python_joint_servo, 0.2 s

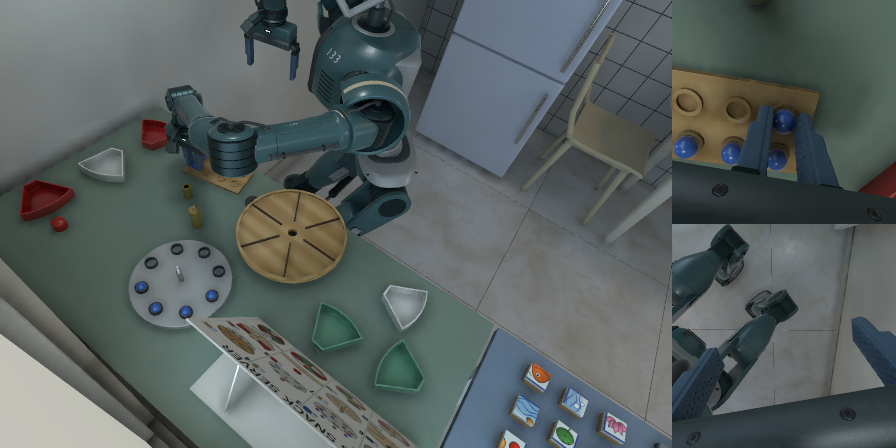R joints 136 24 -100 124 131 -76 28, 262 -38 241, 0 2 -100, 90 -44 -1, 110. L joints 97 29 -111 96 -85 71 -54, 464 107 26, 0 -1 -100, 87 -50 0, 19. Torso joints 325. Base. Camera 266 925 870, -16 -58 -79, -99 8 14
right.servo_j([2.373, 0.416, -1.744, 2.171, 2.283, -1.318, 0.491])
right.gripper.move(0.110)
left.servo_j([1.694, 0.500, -1.943, 1.684, -1.488, 1.242, -0.944])
left.gripper.move(0.019)
torso.move(0.325)
base.move(0.000, 0.000, 0.000)

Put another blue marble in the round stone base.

left.servo_j([1.726, 0.516, -1.924, 1.705, -1.464, 1.273, -0.945])
left.gripper.move(0.015)
